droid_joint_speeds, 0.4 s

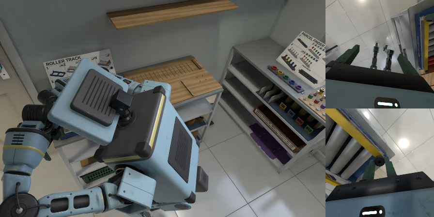R joints 121 22 -80 87 -92 99 -121, 555 -86 888, 0 0 -100, -10 100 0, 28. L joints 153 35 -86 109 -59 101 -101, 412 129 1066, 0 0 -100, 0 -100 0, 110. Torso joints 319. Base. Camera -65 526 1880, 7 -66 -75, -98 -18 7

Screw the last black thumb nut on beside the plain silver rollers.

[0.00, 0.00, 0.00, 0.01, 0.00, 0.00, 0.01, 0.83, 0.00, 0.00, 0.00, 0.00, 0.00, 0.00, 0.00, 0.00, 0.000, 0.000, 0.000, 0.000]
